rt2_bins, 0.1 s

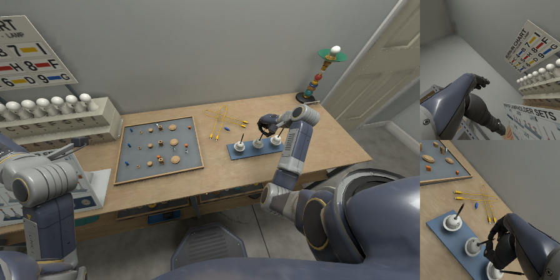R 508 -363 138, 0 0 -100, 96 29 0, 0, tips 18 36 106, 19 52 108, 6 46 63, -10 43 55, -22 42 51. L 398 458 392, 34 71 -62, -45 -46 -77, 96, tips 15 12 123, 21 -106 124, 4 -106 125, -13 -107 122, -28 -104 102. Base. Head -11 54. Camera 105 -14 711, 58 -12 -81, -20 -98 0

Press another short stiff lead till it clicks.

0 128 128 128 128 128 128 255 128 124 130 127 132 130 128 128 128 128 128 128 128 128 128 128 128 128 128 128 128 0 128 128 128 128 128 128 128 128 128 128 128 128 128 128 128 128 128 128 128 128
